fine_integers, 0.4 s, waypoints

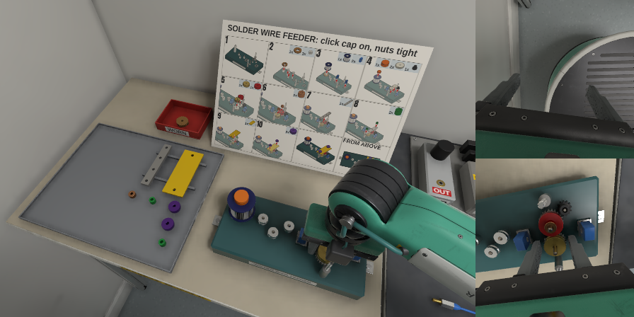R 458 -293 919, 0 0 -100, -10 -100 0, 45. L 185 246 433, 16 -1 -99, -20 -98 -2, 110. Camera 262 -185 1434, 58 16 -80, 22 -97 -3
45795,-29251,91878,-31334,1555,-15,4479,18491,24626,43265,-31089,3157,-2451,11000

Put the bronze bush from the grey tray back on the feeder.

45768,-29106,95230,-31334,1559,-22,4479,18459,24619,43285,-31091,3175,-2450,11000
